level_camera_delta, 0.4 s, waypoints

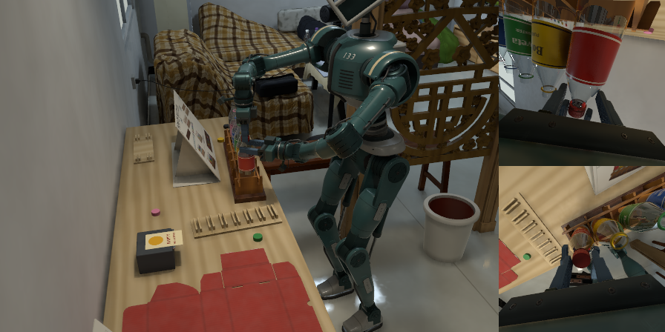R -44 727 1551, 0 100 0, 8 0 100, 37. L -44 765 1548, -93 1 36, -36 1 -93, 54. Base. Camera 971, -2 48 88, 100 4 0

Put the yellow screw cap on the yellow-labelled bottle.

R500500499500500500506 L499500500499500501500 B500500500
